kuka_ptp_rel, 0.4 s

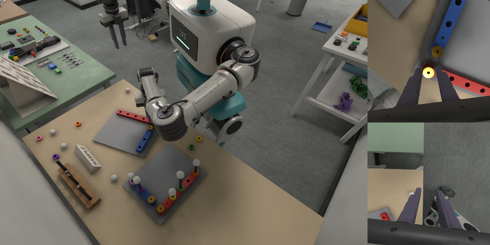R joints 78 92 -62 126 -80 102 112, 308 -400 226, 0 0 -100, -97 -23 0, 35. L joints 81 15 -102 114 -104 81 -7, 311 12 46, 0 0 -100, 95 -30 0, 33. Torso joints 346. Base. Camera 489 645 804, -30 -56 -77, -88 47 0

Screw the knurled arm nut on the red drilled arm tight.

L: PTP_REL {A1 -4.23, A2 0.82, A3 3.89, A4 0.11, A5 -2.60, A6 3.89, A7 46.26}
